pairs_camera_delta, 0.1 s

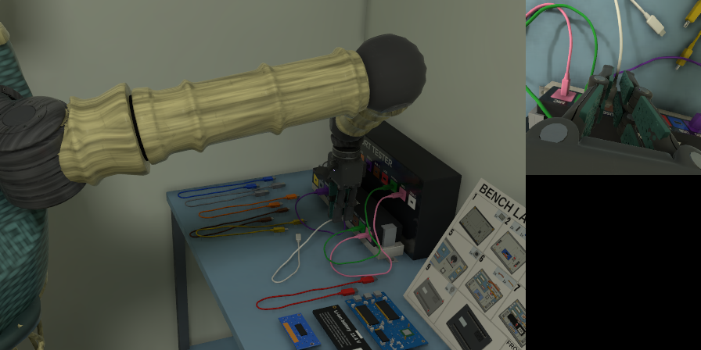R 186 89 1564, -3 89 45, -35 -43 83, 12. Base. Camera 862, 2 -89 -45

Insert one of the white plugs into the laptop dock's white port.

position x=-9 y=-7 z=+24 rotation rx=+0.1 ry=+0.1 rz=-0.2 grip=-12 | base forward=+0 left=+0 turn_left=+0.0
